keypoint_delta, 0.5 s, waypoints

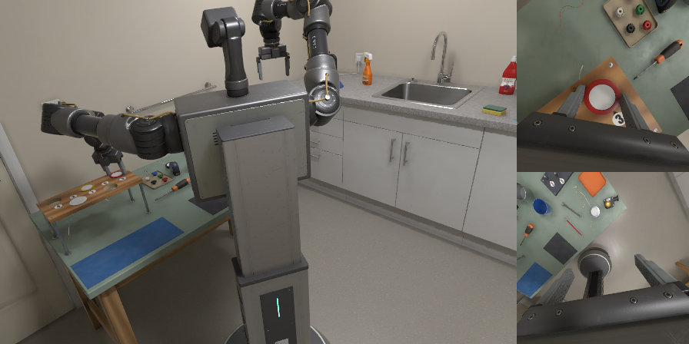R 35 355 1541, 0 100 0, 96 0 27, 110. L -703 681 1385, 2 97 26, 100 0 -8, 64. Base. Camera 870, -5 47 88, 100 10 0

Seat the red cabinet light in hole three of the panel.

R500500500 L499500499513500499489501500
